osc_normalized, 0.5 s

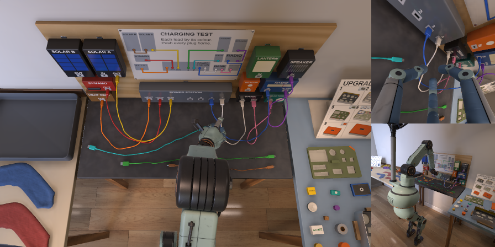R 558 -77 880, 74 -32 -60, -5 -91 41, 26, tips 0 -22 146, 18 11 146, -18 10 146. Base. Camera 178 31 1877, 35 2 -94, 9 -100 1

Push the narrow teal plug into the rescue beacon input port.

[-0.354, 0.482, -0.180, 0.012, -0.028, -0.578, 0.63, 0.000, 0.000, 0.000, 0.007, 0.001, 0.001, 0.000, 0.000, 0.000, 0.000, 0.000, 0.000]
